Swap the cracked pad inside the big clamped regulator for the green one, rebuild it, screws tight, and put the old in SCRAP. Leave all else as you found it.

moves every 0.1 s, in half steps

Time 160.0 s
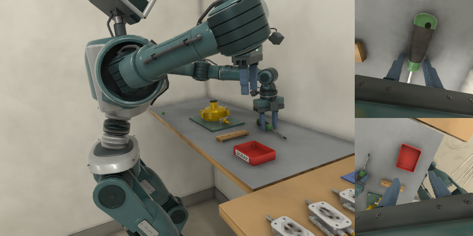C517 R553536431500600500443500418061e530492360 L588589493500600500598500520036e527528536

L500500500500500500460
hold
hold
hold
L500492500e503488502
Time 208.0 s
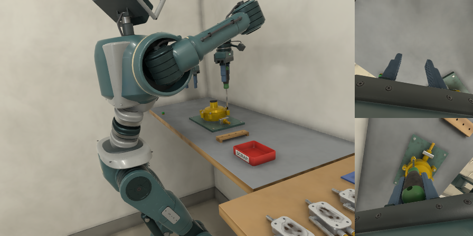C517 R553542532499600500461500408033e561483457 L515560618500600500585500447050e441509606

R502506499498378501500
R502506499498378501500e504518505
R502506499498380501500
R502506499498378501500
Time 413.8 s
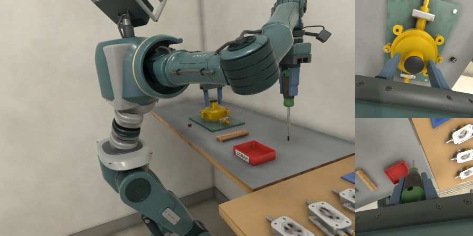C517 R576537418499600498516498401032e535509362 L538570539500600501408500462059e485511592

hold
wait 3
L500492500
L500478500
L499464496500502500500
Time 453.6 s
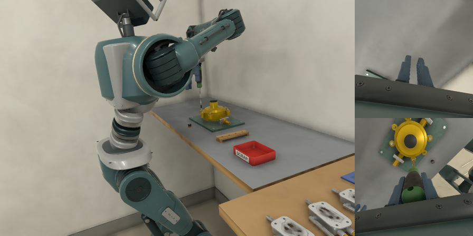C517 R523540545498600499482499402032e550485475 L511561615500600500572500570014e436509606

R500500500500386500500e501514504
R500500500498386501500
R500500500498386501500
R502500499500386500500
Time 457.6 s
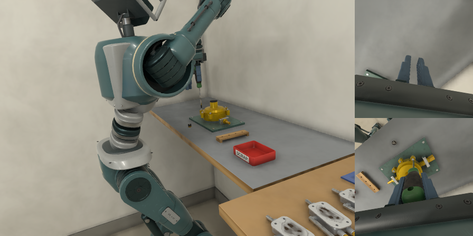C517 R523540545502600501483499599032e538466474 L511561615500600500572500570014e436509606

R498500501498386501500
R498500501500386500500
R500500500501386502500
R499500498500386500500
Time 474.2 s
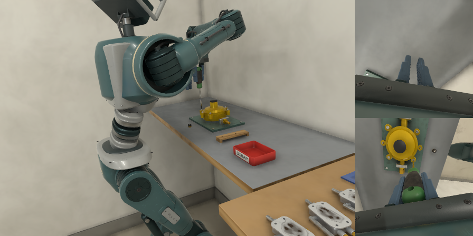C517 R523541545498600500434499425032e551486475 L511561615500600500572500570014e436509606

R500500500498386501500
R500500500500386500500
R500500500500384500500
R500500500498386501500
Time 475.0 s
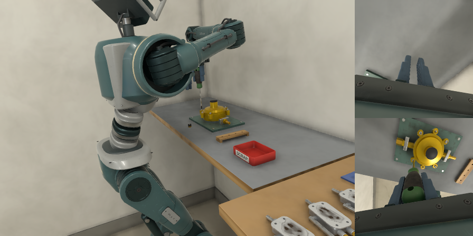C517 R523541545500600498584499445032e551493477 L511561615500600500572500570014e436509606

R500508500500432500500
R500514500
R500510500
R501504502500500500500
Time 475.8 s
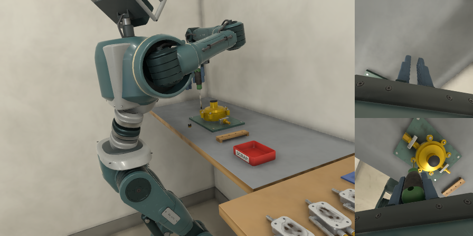C517 R523543545501600498592499460032e551494477 L511561615500600500572500570014e436509606

R500504500502616499500
R500504500500618500500
R500504500500618500500
R500504500500618500500
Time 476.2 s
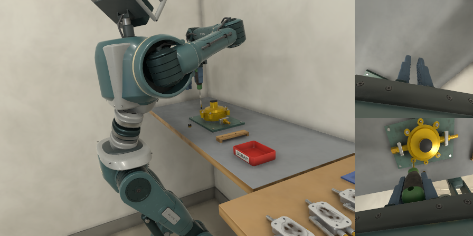C517 R523543545499600498529499404032e551492476 L511561615500600500572500570014e436510606

R500504500502618499500
R500504500502620499500e499480493
R501504502500620500500
R501504502500618500500
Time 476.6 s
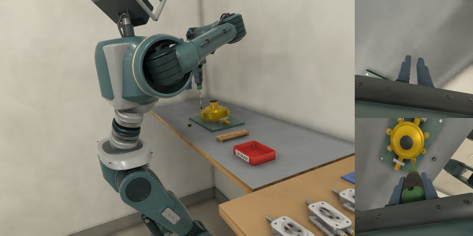C517 R523543545498600499445498416032e551488475 L511561615500600500572500570014e436509606

R498504501502618499500
R498504501502620499500
R500504500502620499500
R501504502502618499500e491472495
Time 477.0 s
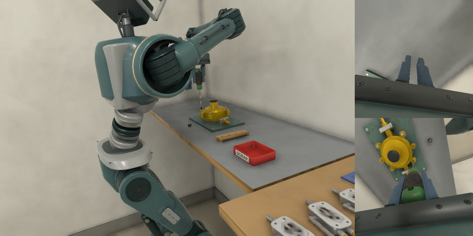C517 R523543545499600501401499488032e550484474 L511561615500600500572500570014e436509606

R501504502502618499500
R500504503502618499500
R500504503502618499500
R501504502502618499500
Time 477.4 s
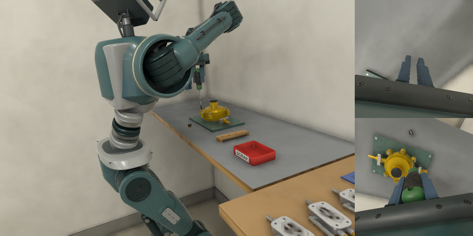C517 R523543545500600501427499568032e547478474 L511561615500600500572500570014e436509606

R501504502502618499500
R501504502502618499500
R501504502502618499500
R501504502502620499500e471466502
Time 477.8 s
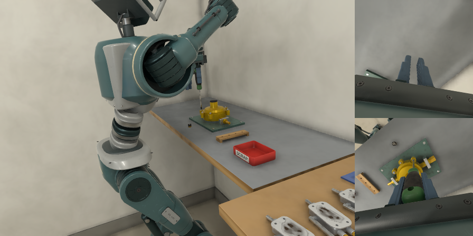C517 R523543545501600500504500600032e543473474 L511561615500600500572500570014e436509606

R500504500500620497500
R498504501500612497500
R501504502500574497500
R501504502
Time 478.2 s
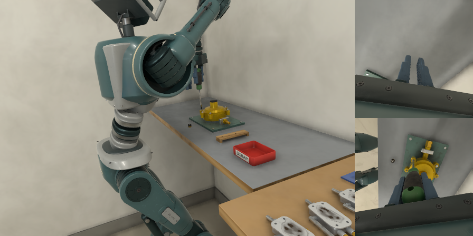C517 R523543545502600499569499573032e538467475 L511561615500600500572500570014e436509606

R501504502502510499500
hold
hold
R501496502
R501490502500498500500
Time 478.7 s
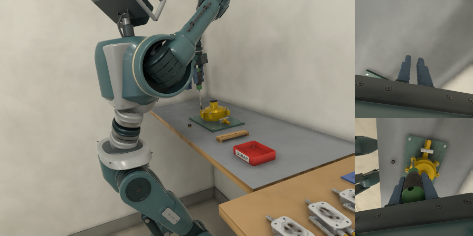C517 R523543545502600499570499571032e538467475 L511561615500600500572500570014e436509606

R501488502500462500500
R500492500500420500500
R500500497500398500500
R500500500500396500500
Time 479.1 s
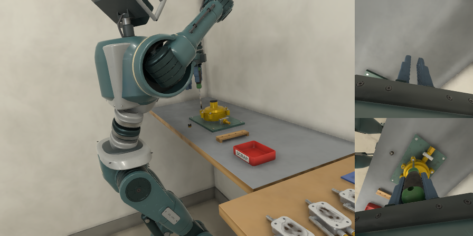C517 R523541545502600500528499596032e541470474 L511561615500600500572500570014e436509606

R500500500498396501500
R500500500498396501500
R501500502500396500500
R498500501500402500500
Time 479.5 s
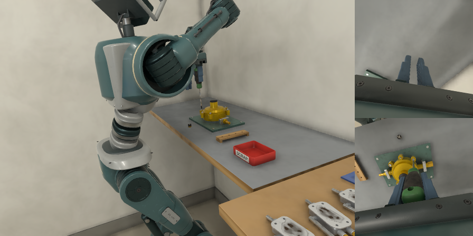C517 R523541545501600501453500588032e546475474 L511561615500600500572500570014e436509606

R498508501500438500500
R500514500500478500500
R502510499
hold
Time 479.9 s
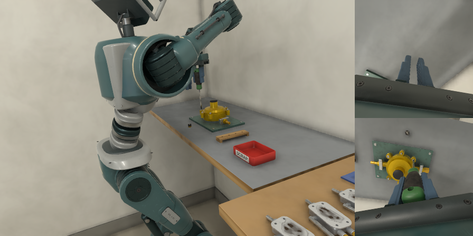C517 R523542545501600501430500572032e547478474 L511561615500600500572500570014e436509606

R501506502
hold
R501506502500508500500
R501506502502544499500
R501506502502588499500
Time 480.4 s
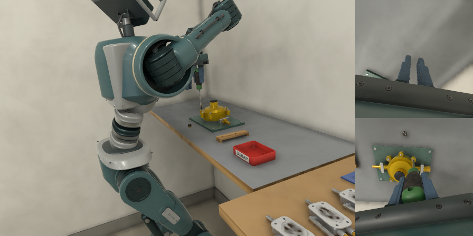C517 R523543545501600501445500583032e547477474 L511561615500600500572500570014e436509606

R501506502502608499500
R501506502502608499500
R501506502502586499500
R501506502502560499500
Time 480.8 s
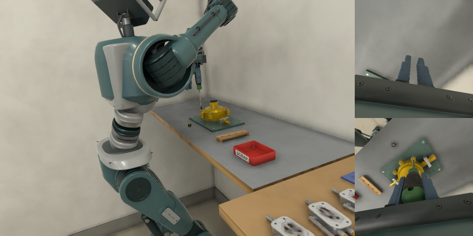C517 R523543545502600500504500600032e543473474 L511561615500600500572500570014e436509606

R500500500500496500500
hold
hold
hold
hold
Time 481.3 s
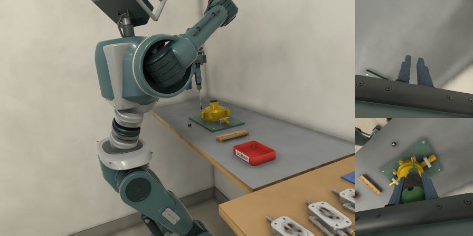C517 R523543545502600500498500600032e544473474 L511561615500600500572500570014e436509606

R501488502
R500478500
R500468500500498500500
R502464499500492500500
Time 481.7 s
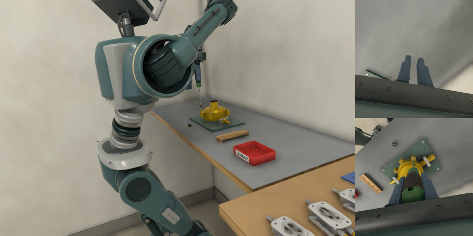C517 R523539545502600500498500600032e543472474 L511561615500600500572500570014e436509606

R506460498500460500500
R511458494500426500500
R515466493498406501500
R518474494498398501500
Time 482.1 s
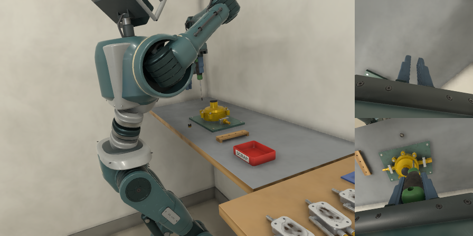C517 R525530544501600501452500588032e545472471 L511561615500600500572500570014e436509606

R519482492500396500500
R523484490501394502500
R526486487500394503500
R529488488500394500500
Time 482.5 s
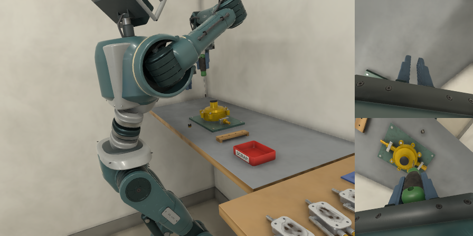C517 R530526542499600502404499528032e550477469 L511561615500600500572500570014e436509606

R529492488500392500500
R530496486500392500500
R530498486500394500500
R532500485498394501500e514514489
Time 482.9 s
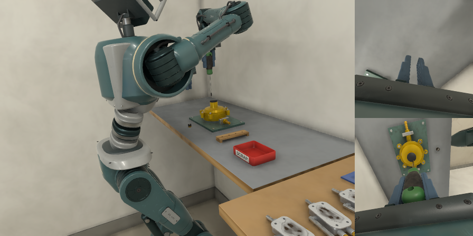C517 R537525539499600501413500450032e555481466 L511561615500600500572500570014e436509606

R530502486498394501500
R531506488500394500500
R531508488500394500500
R530510486500392500500
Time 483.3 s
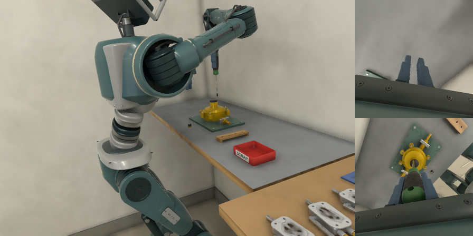C517 R543526537498600500474499404032e558485464 L511561615500600500572500570014e436509606

R527512489500392500500
R525514490500394500500
R524516491499394498500
R521518491499394498500
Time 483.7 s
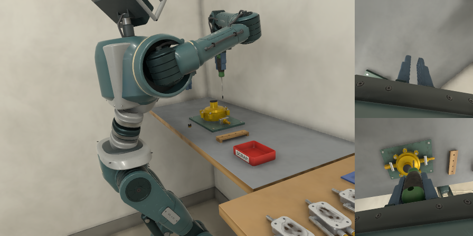C517 R549529534499600499551499414032e560490462 L511561615500600500572500570014e436509606

R518524491498394501500
R517528492498402501500
R512530496500434500500
R506526498500466500500
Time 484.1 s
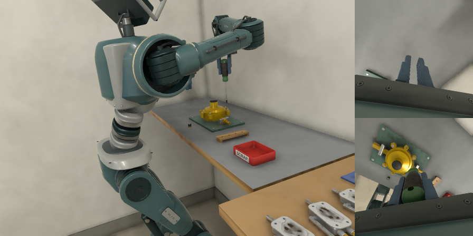C517 R553535533500600498593499464032e563495461 L511561615500600500572500570014e436509606

R502516499500486500500
hold
R500500500
hold
R500502500
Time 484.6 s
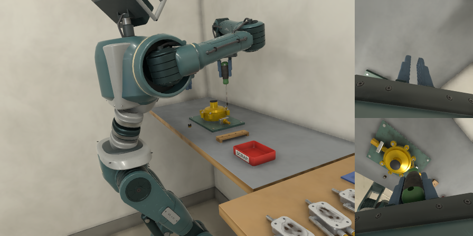C517 R553537533501600498595499470032e563496460 L511561615500600500572500570014e436509606

R500510500
R500520500
R500524500
R500520500
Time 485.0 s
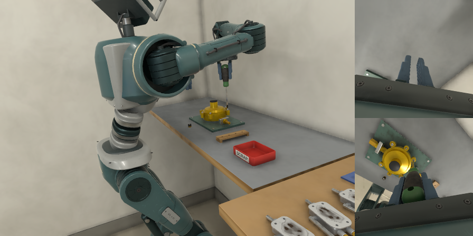C517 R553541533500600498595499469032e563498460 L511561615500600500572500570014e436509606

R499512498
hold
hold
hold
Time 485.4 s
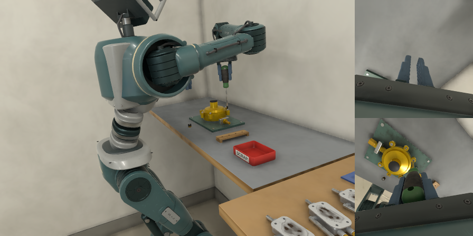C517 R553542532501600498595499469032e564499460 L511561615500600500572500570014e436509606

R501508502500550500500
R501508502500600500500
R500506500500618500500e501492494
R500504500500620500500
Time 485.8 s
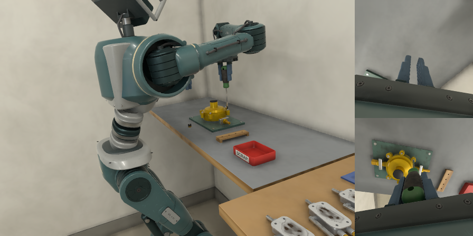C517 R553542532500600498563499422032e563498460 L511561615500600500572500570014e436509606

R500506500500620500500
R498506501500622500500
R498506501502620499500
R498504501502622499500
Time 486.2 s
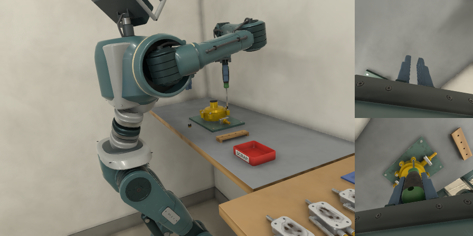C517 R553542532499600499479499402032e564496459 L511561615500600500572500570014e436509606

R500506500500622500500
R501506502501622502500
R500506503502620499500e499488493
R500506503502622499500
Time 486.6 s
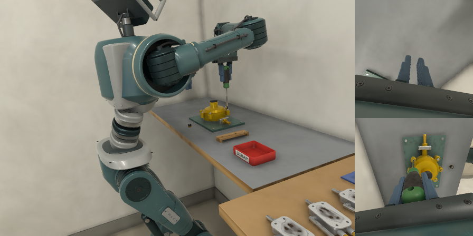C517 R553542532499600500410499456032e563494458 L511561615500600500572500570014e436509606

R500506503502620499500
R501506502503620500500
R501506502503622500500
R501506502502622499500e495478497
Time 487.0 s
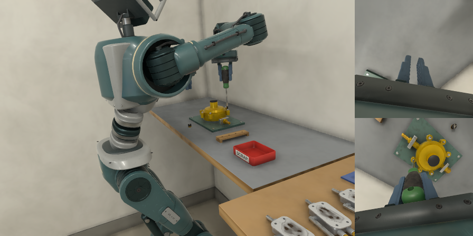C517 R553542532500600501410499543032e563491457 L511561615500600500572500570014e436509606

R500506503502620499500
R500506503502622499500
R501506502502622499500
R501506502502622499500
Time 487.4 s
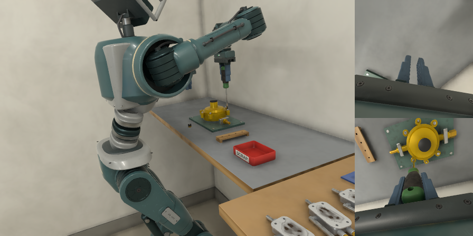C517 R553542532501600501477499597032e562486457 L511561615500600500572500570014e436509606

R501506502502620499500
R501504502502614499500
R501496502502572499500
R500490503500518500500
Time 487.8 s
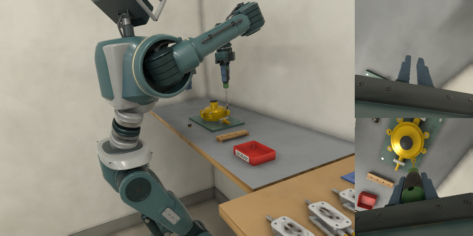C517 R553542532501600500549500587032e560483458 L511561615500600500572500570014e436509606

R500490503500458500500
R498494501502410499500
R502498499500390500500
R500500500500386500500
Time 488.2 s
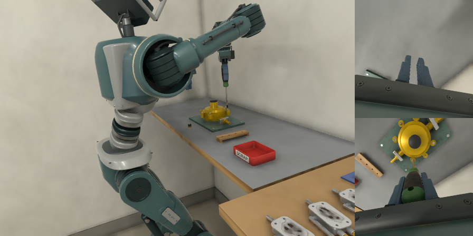C517 R553541533501600501498499600032e561485457 L511561615500600500572500570014e436509606

R500500500500386500500
R499500498500386500500
R500500500498386501500
R498500501498386501500
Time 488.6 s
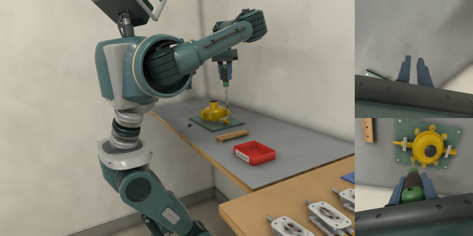C517 R553541533500600501423499564032e563489457 L511561615500600500572500570014e436509606

R498500501500386500500
R500500500501384502500
R499500498501384502500
R500500500500386500500
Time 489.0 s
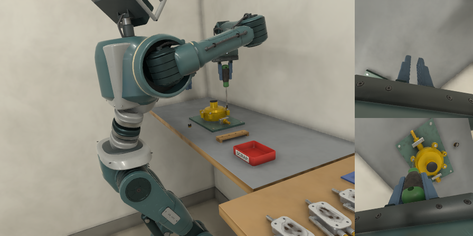C517 R553541533499600502401499484032e563493458 L511561615500600500572500570014e436509606

R500500500500386500500e499504506
R500500500498386501500
R500498500500384500500
R499500498500384500500
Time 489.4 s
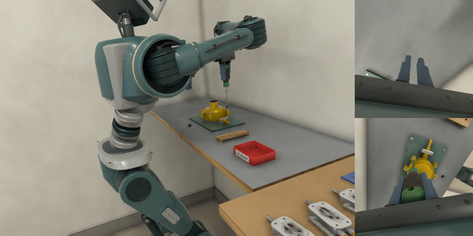C517 R553541533498600500448499415032e563495458 L511561615500600500572500570014e436509606

R499500498500386500500
R500500500498386501500
R500500500500386500500
R500500500500386500500
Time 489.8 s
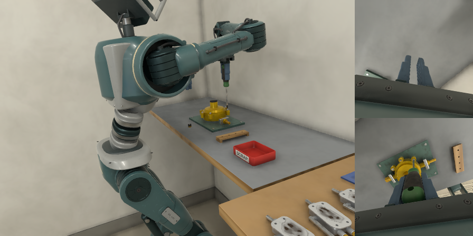C517 R553541533499600499530499404032e563497459 L511561615500600500572500570014e436509606

R502500499500384500500
R500500500498392501500
R500508500498432501500
R500514500500476500500
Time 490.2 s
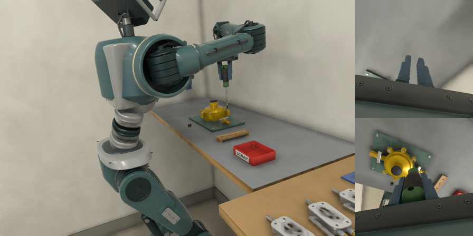C517 R553541533500600498584499445032e563498460 L511561615500600500572500570014e436509606

hold
R500504500
hold
hold
R500506500500548500500
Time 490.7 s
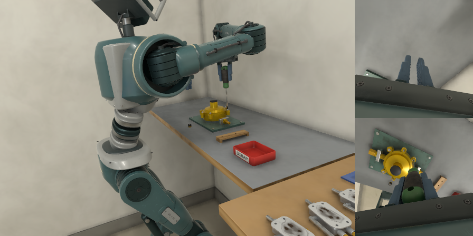C517 R553542533500600498586499449032e564499460 L511561615500600500572500570014e436509606

R500506500500596500500
R500506500500614500500
R500506500500616500500
R500506500500616500500
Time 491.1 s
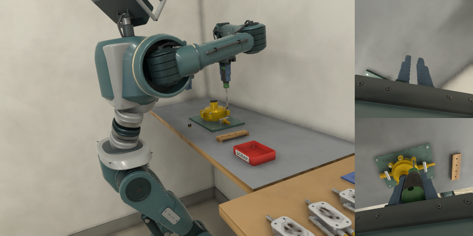C517 R553542533499600499526499404032e564498459 L511561615500600500572500570014e436509606

R500506500500616500500e501490494
R500506500500618500500
R498506501500618500500
R498506501500616500500
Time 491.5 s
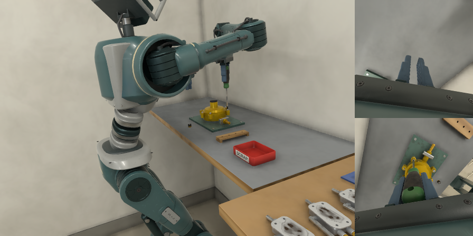C517 R553542533499600500445499417032e564496459 L511561615500600500572500570014e436509606

R500506500500618500500
R500506500503618500500
R501506502502616499500
R500506503500616500500
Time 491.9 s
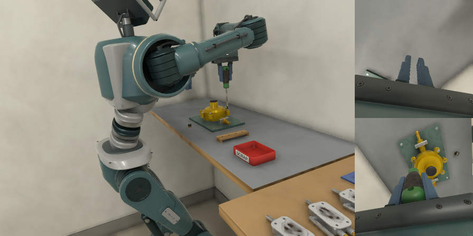C517 R553542532499600501401500487032e563494458 L511561615500600500572500570014e436509606

R501506502500616500500
R501506502502618499500e498484494
R500506500502618499500
R501506502502616499500
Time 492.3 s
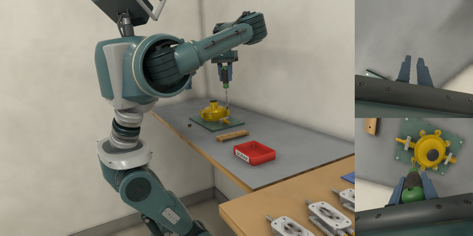C517 R553542533500600501425500566032e563490458 L511561615500600500572500570014e436509606

R501506502502618499500
R501506502502616499500
R501506502502616499500
R501506502502616499500
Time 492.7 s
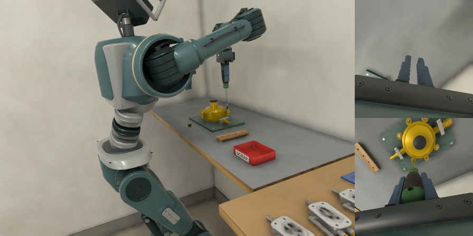C517 R553542533501600500501500600032e562487458 L511561615500600500572500570014e436509606

R501504502502610499500
R501498502502570499500
R501492502502520499500
R501490502502458499500
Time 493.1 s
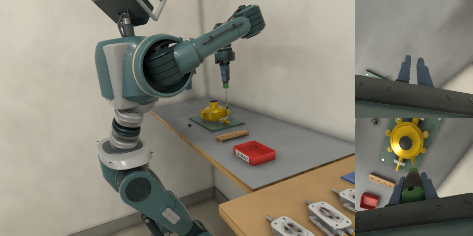C517 R553542533501600499549500587032e561485458 L511561615500600500572500570014e436509606

R500494500500410500500
R499500498498390501500
R500500500500388500500
R498500501501386502500
